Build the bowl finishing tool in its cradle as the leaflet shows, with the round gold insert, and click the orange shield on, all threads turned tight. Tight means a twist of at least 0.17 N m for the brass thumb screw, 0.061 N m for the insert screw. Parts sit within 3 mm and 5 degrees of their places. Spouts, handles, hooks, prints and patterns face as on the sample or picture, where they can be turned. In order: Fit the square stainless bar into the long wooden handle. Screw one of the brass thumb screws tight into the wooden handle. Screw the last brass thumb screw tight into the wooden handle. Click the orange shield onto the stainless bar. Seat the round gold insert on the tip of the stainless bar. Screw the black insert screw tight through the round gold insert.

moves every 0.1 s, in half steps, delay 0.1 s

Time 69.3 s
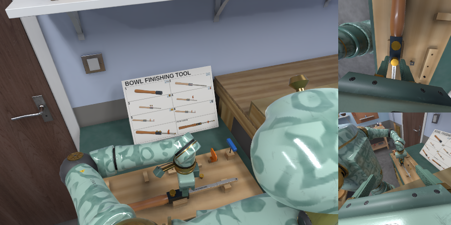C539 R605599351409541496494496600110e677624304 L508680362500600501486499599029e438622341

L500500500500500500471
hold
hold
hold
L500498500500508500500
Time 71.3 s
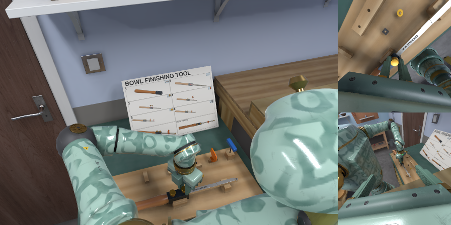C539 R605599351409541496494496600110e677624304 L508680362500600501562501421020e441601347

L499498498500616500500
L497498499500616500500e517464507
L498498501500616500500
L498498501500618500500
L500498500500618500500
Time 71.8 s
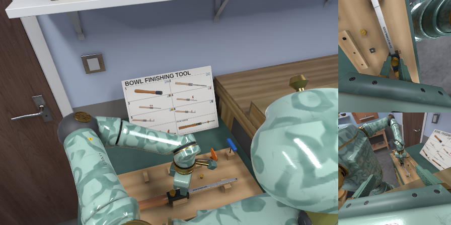C539 R605599351409541496494496600110e677624304 L508680362500600501463501407020e444593349

L500498500500616500500
L499498498500616500500
L499498498500616500500
L500498500500616500500
L500498500500616500500
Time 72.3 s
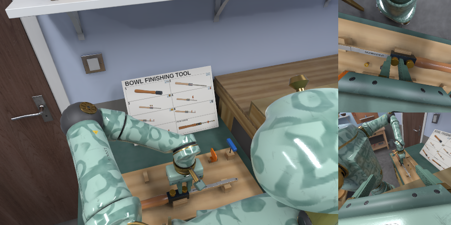C539 R605599351409541496494496600110e677624304 L508681362500600500401500486020e448586350

L500498500502610499500
L500498500502572499500
hold
L500498500500504500500
hold
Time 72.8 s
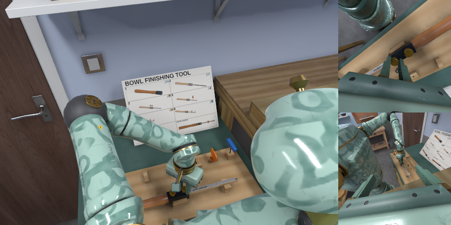C539 R605599351409541496494496600110e677624304 L508681362500600501417500555020e451582350

hold
L500498500500500500510
L500498500500500500509
hold
hold
L499500498500492500500
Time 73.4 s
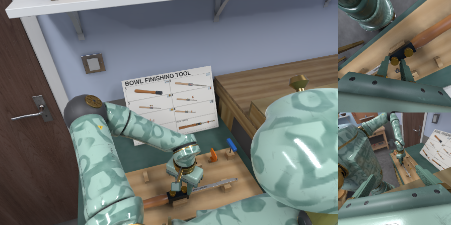C539 R605599351409541496494496600110e677624304 L508680362500600500417500556029e451582350

L499500498500454500500
L499500498500412500500
L499500498500388500500
L500500500500384500500
L500498500500382500500
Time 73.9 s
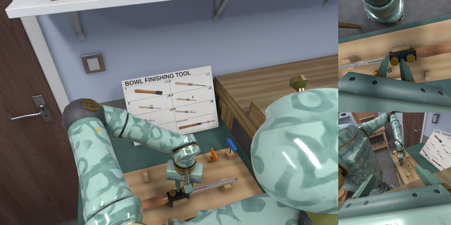C539 R605599351409541496494496600110e677624304 L508680362500600501400500507029e449585350

L500498500500382500500
L499500498500384500500
L500500500500384500500
L500500500500384500500
L499500498500384500500
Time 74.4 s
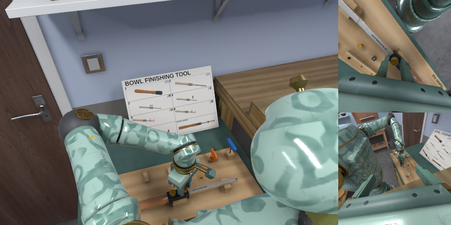C539 R605599351409541496494496600110e677624304 L508680362500600500445500417029e445592349

L499500498502384499500e490522495
L500500500502384499500
L500500500500384500500
L500498500500382500500
L499500498500384500500
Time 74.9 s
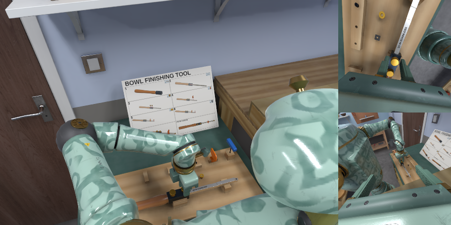C539 R605599351409541496494496600110e677624304 L508680362500600501544501410029e442599348

L501500497500384500500
L502500499500384500500
L500500500500384500500
L500500500500384500500
L499500498500384500500
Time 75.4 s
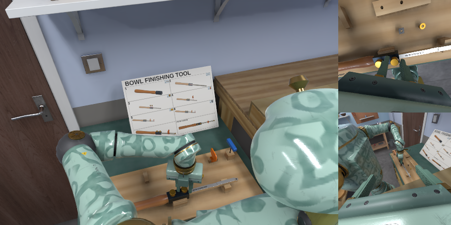C539 R605599351409541496494496600110e677624304 L508680362500600501600500504029e439609345

L500500500500384500500
L500500500500384500500
L500500500501384502500
L499500498501384502500
L499498498500384500500
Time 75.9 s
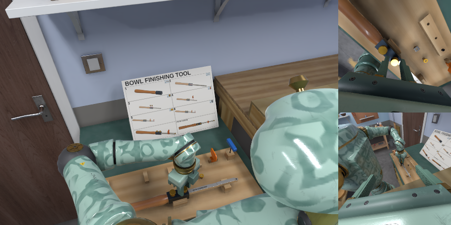C539 R605599351409541496494496600110e677624304 L508680362500600501556499583029e438616343

L500498500500390500500e499526492
L500500500500430500500
hold
L499500498500496500500
L500500500500500500471
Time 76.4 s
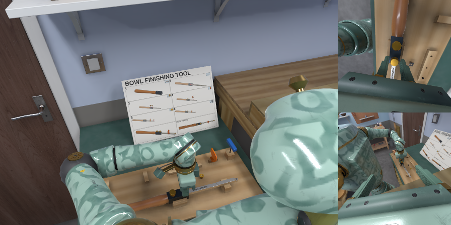C539 R605599351409541496494496600110e677624304 L508680362500600501486499599029e438622342

hold
hold
hold
L500498500500508500500
L500498500500548500500
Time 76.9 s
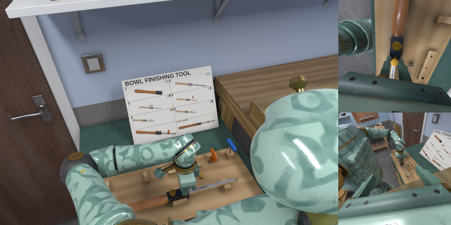C539 R605599351409541496494496600110e677624304 L508680362500600501486499599020e438622342

L500498500500590500500
L499498498500612500500
L499498498500616500500
L499498498500616500500
L500498500500616500500
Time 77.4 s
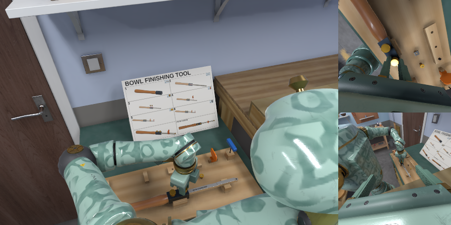C539 R605599351409541496494496600110e677624304 L508681362500600501556500583020e438616343

L500498500500616500500
L499498498500616500500e505462509
L499498498500616500500
L499498498500616500500
L499498498500616500500
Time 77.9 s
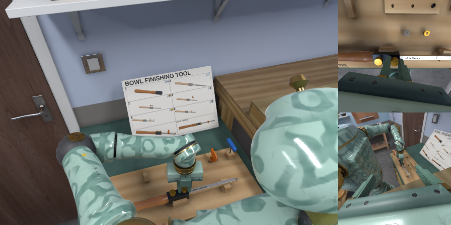C539 R605599351409541496494496600110e677624304 L508681362500600501600500493020e440607346

L499498498500616500500
L500498500500618500500
L498498501500616500500
L498498501500616500500
L497498499500616500500e515466507
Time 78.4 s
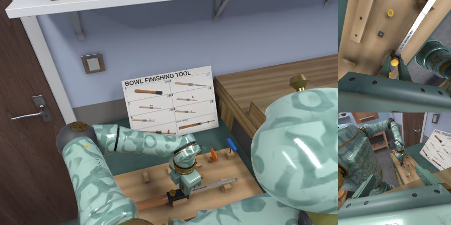C539 R605599351409541496494496600110e677624304 L508681362500600501544501410020e442599348

L497498499500618500500
L499498498501616502500
L499498498501616502500
L500498500500616500500
L498498501500616500500
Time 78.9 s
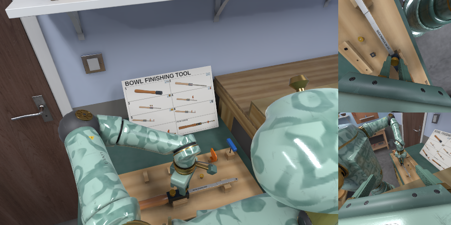C539 R605599351409541496494496600110e677624304 L508681362500600501444501417020e445591349

L498498501501616502500
L500498500501618502500
L500498500500618500500
L500498500500618500500
L500498500502608499500e515472501
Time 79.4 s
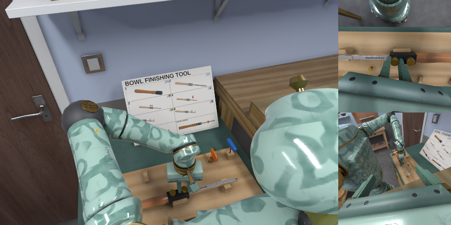C539 R605599351409541496494496600110e677624304 L508681362500600500401500517020e450584350

L500498500502570499500
hold
L500498500500504500500
hold
hold
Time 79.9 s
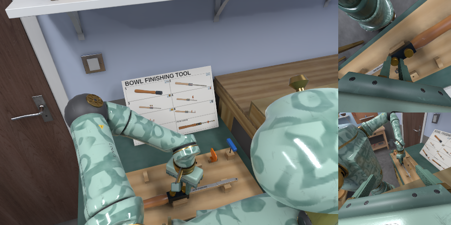C539 R605599351409541496494496600110e677624304 L508681362500600500417500555020e451581351

L500498500502500499510
L500498500500500500509
hold
hold
L499500498500492500500
L499500498500454500500
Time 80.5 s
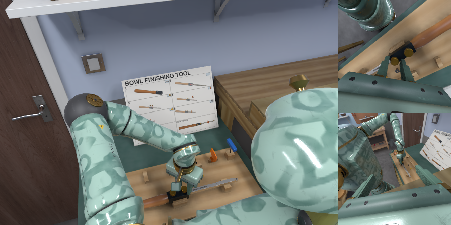C539 R605599351409541496494496600110e677624304 L508681362500600500417500555029e451581350

L499500498500412500500
L500500500500388500500
L500500500500384500500
L500500500500384500500
L499500498500382500500
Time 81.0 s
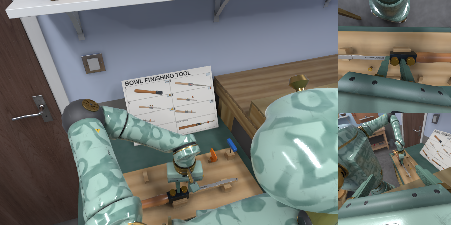C539 R605599351409541496494496600110e677624304 L508681362500600500403500475029e447587350

L499498498500384500500
L500498500500384500500
L500500500500384500500
L500500500500382500500
L499500498500382500500
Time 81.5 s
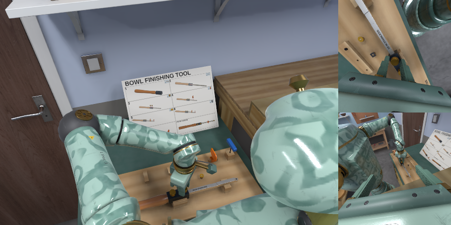C539 R605599351409541496494496600110e677624304 L508681362500600500463500407029e444593349

L499500498500384500500
L500500500501384502500
L502500499501384502500
L502500499502384499500
L499500498502384499500
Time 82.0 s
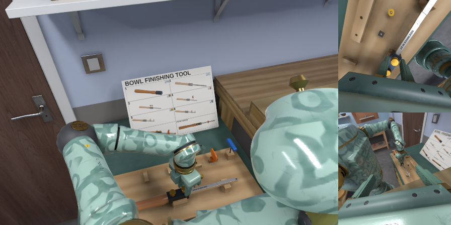C539 R605599351409541496494496600110e677624304 L508681362499600500562501421029e442600348

L499500498500384500500
L500500500500384500500
L500500500500384500500
L500498500500382500500
L500498500500382500500
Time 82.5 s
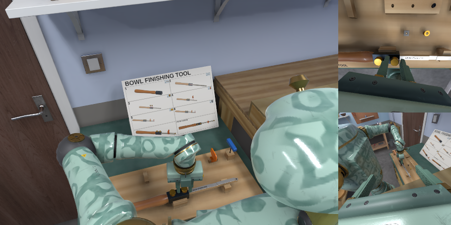C539 R605599351409541496494496600110e677624304 L508681362500600501599500514029e439609345

L500500500500384500500e498526494
L499500498500384500500
L499500498500384500500
L500500500500384500500
L500500500501392502500
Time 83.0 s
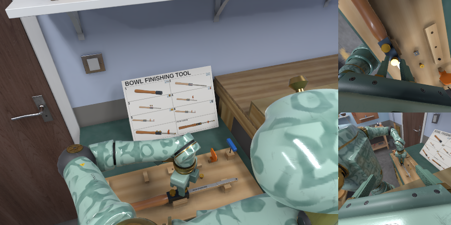C539 R605599351409541496494496600110e677624304 L508681362500600501527499596029e438619342

L500500500501430502500
hold
hold
L499500498500500500471
hold
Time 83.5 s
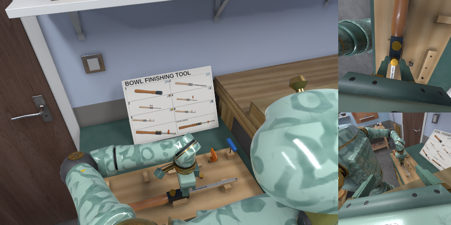C539 R605599351409541496494496600110e677624304 L508681363500600501486499599029e438621342

hold
hold
L500498500500508500500
L500498500500548500500
L500498500500590500500
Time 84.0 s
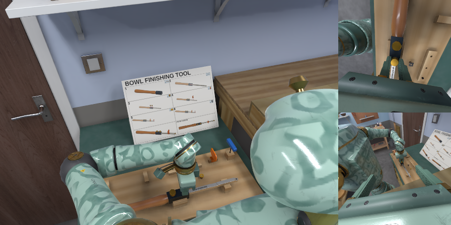C539 R605599351409541496494496600110e677624304 L508681362500600501487499599020e438621342

L500498500500612500500
L500498500500616500500
L499498498500616500500
L499498498500616500500
L499498498500616500500
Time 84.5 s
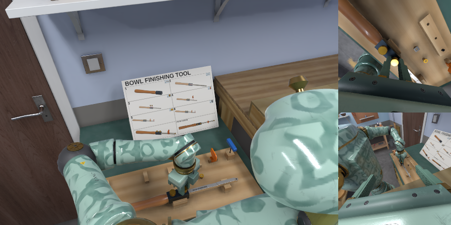C539 R605599351409541496494496600110e677624304 L508681362500600501579499562020e439612344

L500498500498616501500e506460511
L500498500498616501500
L499498498500616500500
L499498498501616502500
L499498498501616502500
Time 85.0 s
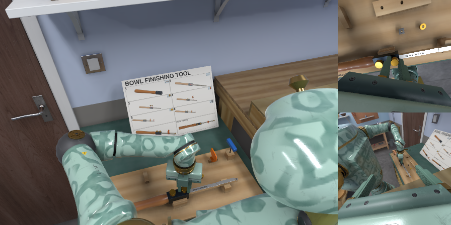C539 R605599351409541496494496600110e677624304 L508681362500600501596500473020e440605346

L500498500500616500500
L500498500500618500500
L498498501500618500500
L498498501501616502500e511464507
L498498501501616502500
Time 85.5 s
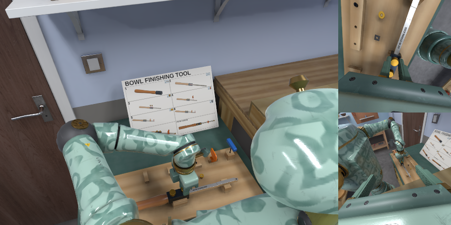C539 R605599351409541496494496600110e677624304 L508681362500600501524500403020e442598348

L498498501500616500500
L498498501500616500500
L498498501502616499500
L498498501502616499500
L498498501502618499500e518468504
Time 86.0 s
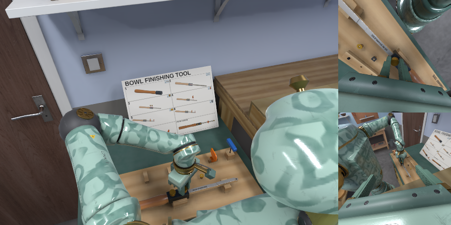C539 R605599351409541496494496600110e677624304 L508681362500600500429500430020e446590349

L500498500502616499500
L500498500502616499500
L500498500502616499500
L500498500502610499500
L500498500502572499500
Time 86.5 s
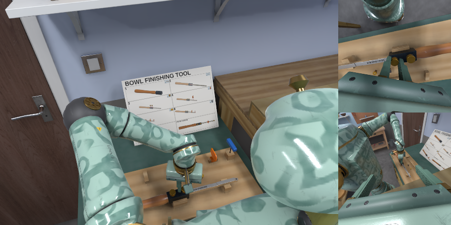C539 R605599351409541496494496600110e677624304 L508681362500600500404500527020e450583350

hold
hold
L500498500500500500500
hold
hold
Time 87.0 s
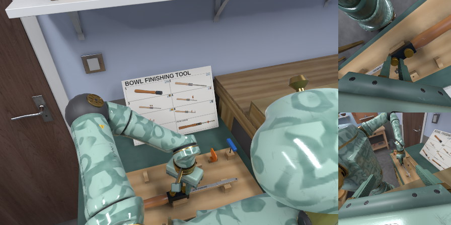C539 R605599351409541496494496600110e677624304 L508681362500600501417499556020e452581351

L500498500500500500510
L500498500500500500509
L500500500500492500500
L499500498500454500500
L499500498500412500500
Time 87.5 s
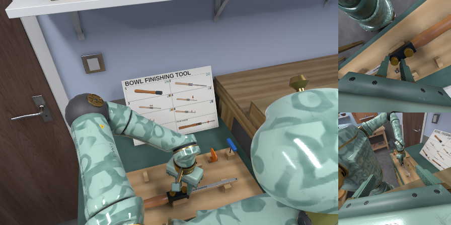C539 R605599351409541496494496600110e677624304 L508681362500600500416499554029e452581351

L500498500502388499500
L500500500500382500500
L499500498500382500500
L499500498500384500500
L500498500502384499500
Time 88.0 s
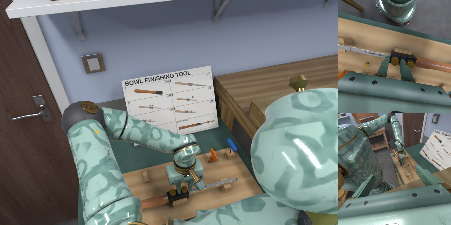C539 R605599351409541496494496600110e677624304 L508681362499600500406500465029e448587350

L500500500500384500500
L499500498500384500500
L500500500500384500500
L500500500502384499500
L499500498502384499500
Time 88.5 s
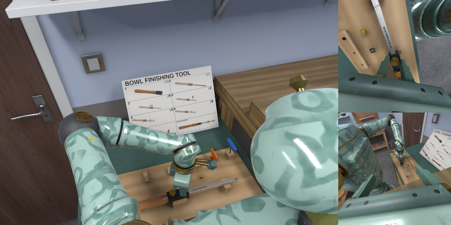C539 R605599351409541496494496600110e677624304 L508681363500600500493500400029e443596348

L499500498500384500500
L500500500500384500500
L500500500500384500500
L502498499500384500500
L500498500500384500500
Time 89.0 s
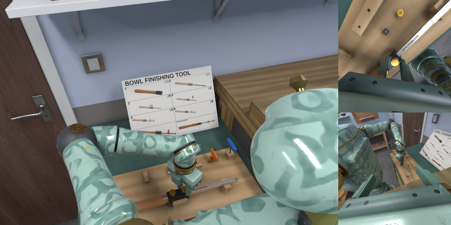C539 R605599351409541496494496600110e677624304 L508681362500600501577501436029e441602347

L500500500500384500500e494526494
L499500498500384500500
L501500497501384502500
L499500498501384502500
L500500500500384500500
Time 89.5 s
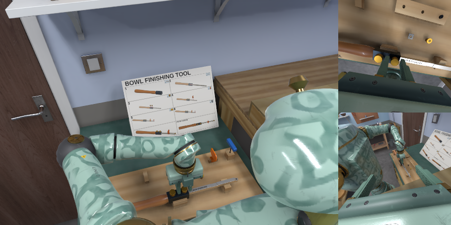C539 R605599351409541496494496600110e677624304 L508681362500600500594500534029e439610345

L500500500500384500500
L500500500500384500500
L499500498501384502500
L499500498501392502500
L502500499500430500500
